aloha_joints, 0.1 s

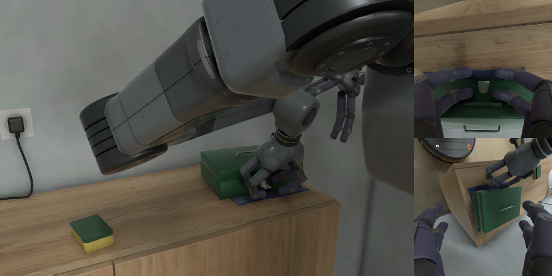R joints 87 74 -91 104 119 -70 -56, 611 -278 185, 1 56 -83, 17 81 56, 151, tips 22 -88 176, 22 88 176, -22 88 176, -22 -87 176. L joints 57 23 -78 97 -142 82 155, 572 -85 28, 41 -5 -91, 12 99 1, 38, tips 22 29 156, 22 -28 156, -22 -28 156, -22 28 155. Torso joints 712. Camera -179 469 450, 86 -43 -29, -45 -89 0
[0.999, 0.395, -1.360, 1.700, -2.481, 1.427, 2.703, 0.25, 0.022, 0.029, 0.156, 0.022, -0.028, 0.156, -0.022, -0.028, 0.156, -0.022, 0.028, 0.155, 1.521, 1.286, -1.588, 1.817, 2.079, -1.220, -0.978, 1.00, 0.022, -0.088, 0.176, 0.022, 0.088, 0.176, -0.022, 0.088, 0.176, -0.022, -0.087, 0.176, 0.712]

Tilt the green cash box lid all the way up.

[1.003, 0.396, -1.355, 1.701, -2.477, 1.429, 2.700, 0.25, 0.022, 0.029, 0.155, 0.022, -0.029, 0.156, -0.022, -0.029, 0.156, -0.022, 0.029, 0.156, 1.521, 1.286, -1.588, 1.817, 2.080, -1.220, -0.979, 1.00, 0.022, -0.087, 0.176, 0.022, 0.088, 0.176, -0.022, 0.088, 0.176, -0.022, -0.087, 0.175, 0.712]
